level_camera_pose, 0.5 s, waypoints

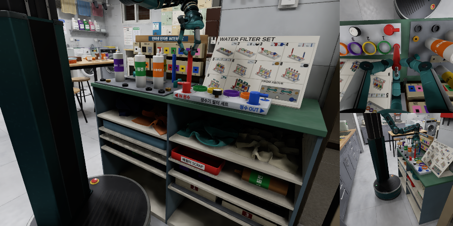R 92 32 858, 1 100 0, -42 0 91, 18, tips 0 -17 151, 16 9 151, -14 8 151. Base. Camera 983, 1 35 94, 100 -2 0
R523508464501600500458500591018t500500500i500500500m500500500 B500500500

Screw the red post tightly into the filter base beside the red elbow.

R523508464500600500402500518018t500499500i498499499m502499499
